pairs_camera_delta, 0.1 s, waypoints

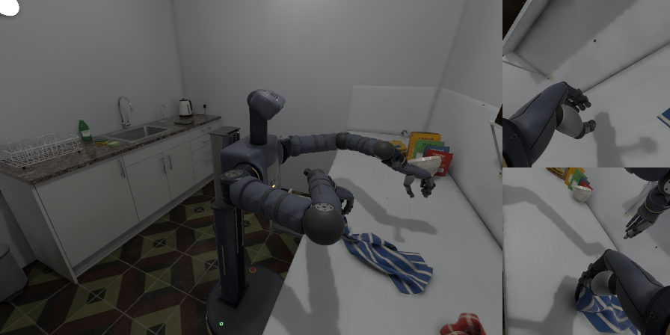R 367 172 940, 18 87 45, 93 -30 21, 0, tips 12 50 121, 21 46 124, 2 56 128, -12 47 122, -28 49 110. L 650 103 879, 26 91 33, -92 14 36, 28, tips 15 -25 124, 21 -68 126, 4 -69 125, -12 -69 122, -28 -71 109. Base. Camera 1525, -1 -91 -41

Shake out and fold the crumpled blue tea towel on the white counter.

R: position x=+0 y=+1 z=+1 rotation rx=+0.2 ry=+0.0 rz=+0.1 grip=+1 thumb thumb_x=+8 thumb_y=+30 thumb_z=-19 index index_x=-2 index_y=-18 index_z=-10 middle middle_x=+3 middle_y=-17 middle_z=-9 ring ring_x=+0 ring_y=+0 ring_z=+0 little little_x=+0 little_y=+1 little_z=+0 | L: position x=+0 y=+1 z=-2 rotation rx=-0.1 ry=+0.0 rz=-0.2 grip=+1 thumb thumb_x=+0 thumb_y=+0 thumb_z=+1 index index_x=+0 index_y=+0 index_z=+0 middle middle_x=+0 middle_y=+0 middle_z=+0 ring ring_x=+0 ring_y=+0 ring_z=+0 little little_x=+0 little_y=+0 little_z=+0
